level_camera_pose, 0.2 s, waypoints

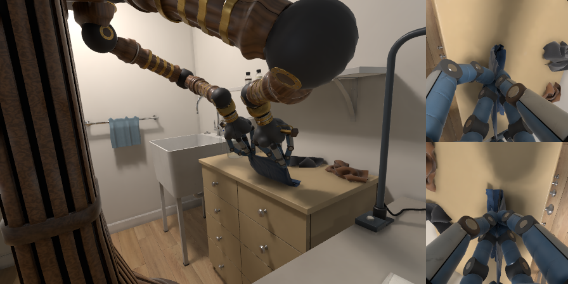R 247 234 778, 41 88 24, -89 33 31, 1, tips 0 -10 182, 12 0 183, 1 10 184, -11 -2 184. L 150 233 948, 41 88 23, 19 -33 92, 0, tips 0 9 183, 19 0 172, 4 -8 183, -11 0 184. Base. Camera 494, -1 18 98, 100 7 0
R562559444541588524411533531001t500500500i500500500m500500500r500500500 L538558487541588523519467592000t500500500i500500500m500500500r500500500 B500500500

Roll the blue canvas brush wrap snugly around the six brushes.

R562558445541588524411533531000t500515492i481500490m498479489r522502490 L538558487541588523519466592000t500479489m496526486r527499485
